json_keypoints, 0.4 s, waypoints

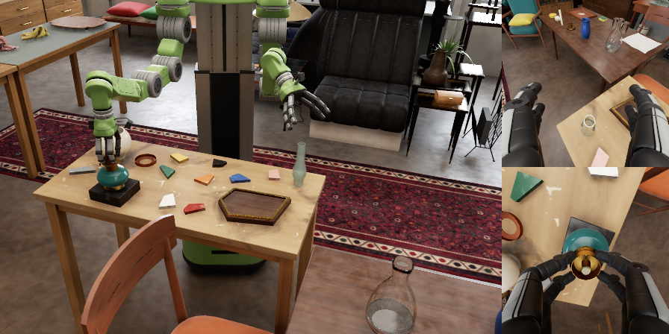R 619 -377 935, -1 1 -100, 100 -4 -1, 27, tips 18 -21 146, 18 22 146, -18 26 147, -18 -24 146. L 551 291 1049, 68 46 -58, 55 -83 -1, 126, tips 18 74 147, 18 -74 147, -18 -74 147, -18 74 147. Base. Camera 1994 36 1713, -86 4 -51, 3 100 2
{"right": {"points": [619.6, -378.3, 1055.2, 595.3, -376.4, 935.3, 642.3, -378.4, 935.0], "thumb": [18.5, -21.2, 145.8], "index": [18.4, 21.9, 146.0], "middle": [-18.4, 25.8, 146.6], "ring": [-18.4, -23.7, 146.4]}, "left": {"points": [469.6, 236.6, 1117.9, 591.4, 230.6, 1048.2, 510.4, 352.2, 1049.3], "thumb": [18.4, 73.9, 146.6], "index": [18.4, -73.9, 146.6], "middle": [-18.4, -73.9, 146.6], "ring": [-18.4, 74.0, 146.6]}, "base": [0.0, 0.0, 0.000]}

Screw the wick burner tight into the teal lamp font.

{"right": {"points": [618.6, -379.6, 1056.0, 587.0, -377.7, 936.1, 649.7, -380.9, 935.9], "thumb": [18.6, -29.7, 145.8], "index": [18.4, 30.7, 146.2], "middle": [-18.4, 31.6, 146.5], "ring": [-18.4, -30.3, 146.4]}, "left": {"points": [469.4, 236.2, 1118.1, 591.2, 230.2, 1048.4, 510.3, 351.8, 1049.6]}, "base": [-0.1, -0.1, 0.000]}
